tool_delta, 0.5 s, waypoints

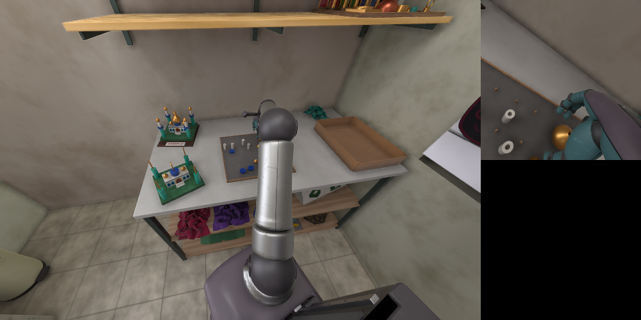R 96 553 786, 0 100 -1, -11 1 99, 61, tips 15 9 125, 24 85 125, 6 84 126, -10 40 66, -21 39 60. Base. Camera 1466, 0 71 71, 100 0 0

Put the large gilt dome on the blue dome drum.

R452527515499500503501t500500500i500500500m500500500r500500499l500500500 B500500500
